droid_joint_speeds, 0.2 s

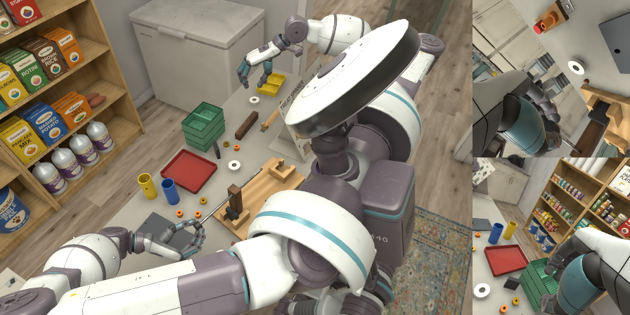R joints 143 100 -115 125 103 -52 -16, 530 -415 1150, 15 14 -98, 77 61 21, 34, tips 21 31 153, 33 85 155, 9 85 154. L joints -49 128 28 112 -13 69 -65, 417 157 986, -21 -98 -7, 84 -22 49, 17, tips 22 -38 153, 34 -73 155, 8 -78 155. Torso joints 505. Base. Camera -5 470 1907, 39 -52 -76, -84 -54 -6

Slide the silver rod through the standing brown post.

[0.00, 0.01, 0.01, 0.01, 0.00, -0.01, 0.00, 0.71, 0.000, 0.000, 0.000, 0.000, 0.000, 0.000, 0.000, 0.000, 0.000, 0.00, 0.01, 0.01, 0.04, 0.00, -0.04, 0.02, 0.98, -0.002, 0.005, 0.000, 0.000, 0.000, 0.000, 0.000, 0.000, 0.000, 0.000, 0.000, 0.000, 0.00]
